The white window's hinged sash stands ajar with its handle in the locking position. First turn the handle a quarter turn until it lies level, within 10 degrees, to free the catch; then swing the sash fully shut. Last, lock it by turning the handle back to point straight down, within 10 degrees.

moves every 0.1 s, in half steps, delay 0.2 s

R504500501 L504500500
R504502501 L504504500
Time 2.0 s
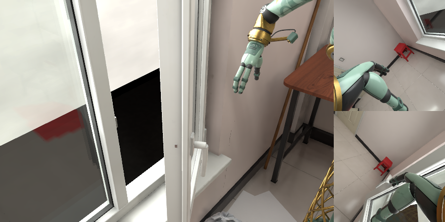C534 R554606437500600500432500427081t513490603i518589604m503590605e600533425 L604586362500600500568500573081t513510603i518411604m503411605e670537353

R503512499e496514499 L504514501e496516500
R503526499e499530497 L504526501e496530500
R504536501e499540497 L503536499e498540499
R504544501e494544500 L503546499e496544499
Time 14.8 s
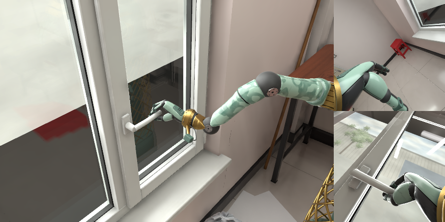C534 R481643451416550521462418543000t511537603i517539604m503538601e569604432 L604626362500600500568500573081t513510603i518411604m503411605e671576352

R487494510t508534478i498482488
R489496511
R495496507
hold
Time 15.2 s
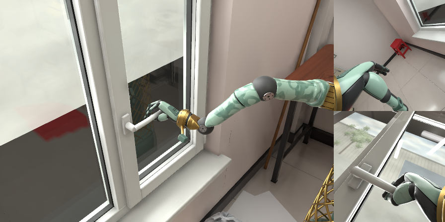C534 R477644453416549521462418543000t510539603i517536603m503539601e567608434 L604626362500600500568500574081t513510603i518411604m503411605e671577353

hold
Rt508533478 L502500501
R500494504501500498500t508532479
R500492504510498502500t504517492i500498499m500506503
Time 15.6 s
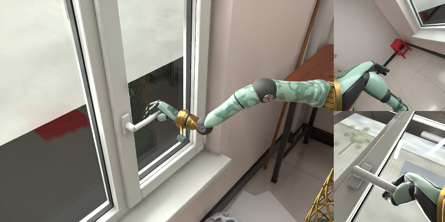C534 R476644453415549521463417542000t510539602i517536603m503539601e566610434 L604626362500600500568500573081t513510603i518411604m503411605e670576353

R500490506521496506500t501480504i503528506m498529507
R500490506527496508500t499454502i503549502m498548505
R502492505527498508500t500451500i501545499m500542502
R514502501528496506500t502457492i499528495m502524498 L504500501
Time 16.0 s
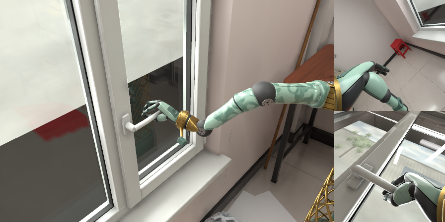C534 R476642453413541525467411531011t511530605i520551608m502556607e566612434 L604626362500600500568500573081t513510603i518411604m503411605e670577353

R529510496529496509500t503478494i498511497m502509498
R542516493530496512500t501495499
R545520494531496510500t500504502m500501499
R544522502530496512500t500506502i499499500m500500499
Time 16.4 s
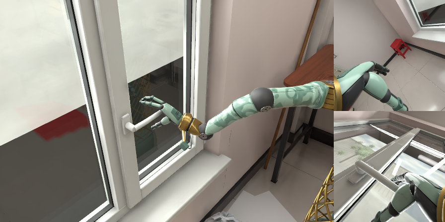C534 R479643454409528531474404511081t513484601i519589604m503589606e566617432 L604626363500600500568500573081t513510603i518411604m503411605e670577353

R541526510530496512500
R527534515531498503500
R509540516533502498500
R499546513534504494500
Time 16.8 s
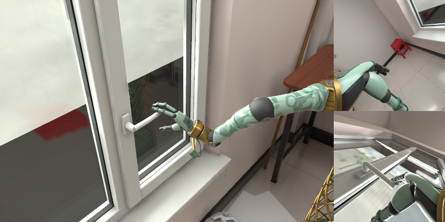C534 R488648454407514533481403487081t513489603i518590604m503589605e566624430 L604626362500600500568500574081t513510603i518411604m503411605e670577353

R492552510534504490500i501489505
R484558507535506488500i502481509m502496501
R480560503536506486500i503475511m503493502
R475556497537504482500i506471513m504492502
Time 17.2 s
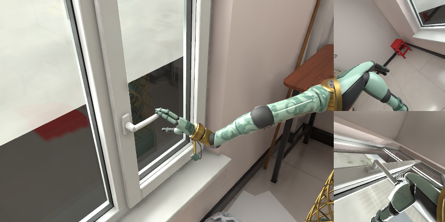C534 R489654456408507537479409464081t513489603i514606595m500595604e566634433 L606626362499600500568500573081t513510603i518411604m503411605e669577353

R471552491537504478500i508467514m504492502
R468546483536502473500i511465514m505493502
R463540479536502469500i512464513m505496501
R459538478535502466500i513468510m504501500
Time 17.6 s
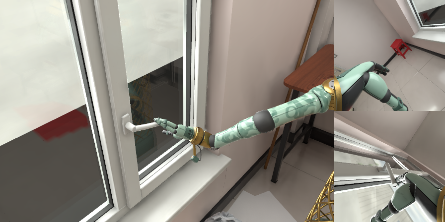C534 R488660456409504541472421445081t513489603i508601597m500587606e568641436 L606626363499600500568501573081t513510603i518411604m503411605e668577353

R459534478535500464500i513474507m502504499
R464528475535498466500i513480504m501506499
R467524474536496469500i512488502m501504499
R467524470536494473500i512498500
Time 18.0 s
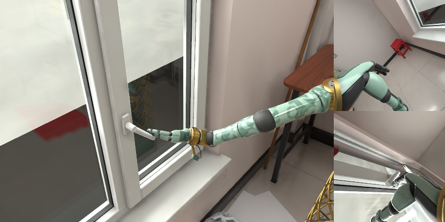C534 R483664452409511540461441429079t513490603i512576607m503587606e568639434 L605626363500600500568500574081t513510603i518411604m503411605e667578353

R467522459535494477500i510510499
R467520453532494478500i508515499m504504499
R468518451529494481500i507520497m507509499
R468514451524494483500i506524495m510513498
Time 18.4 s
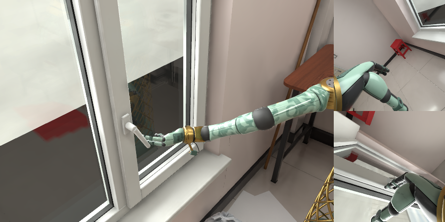C534 R479666449410517540457463418070t513490603i522563609m495581606e567637432 L605626364500600499568501573081t513510603i518411604m503411605e668577352

R469512453520496486500i504525494m512516498
R477510461516498491500i502524492m513518497
R484508468i500522492m514520496
R489504468i499520492m514521495
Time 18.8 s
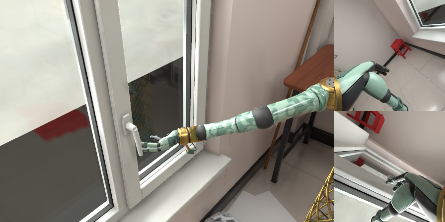C534 R475667446410519539457476413077t513490603i526579607m496579606e567637434 L605626363500600500568500573081t513510603i518411604m503411605e668578352

Ri498518492m513523494
Ri497517492m513523493
Ri497516492m514523492
Ri497514493m515523492
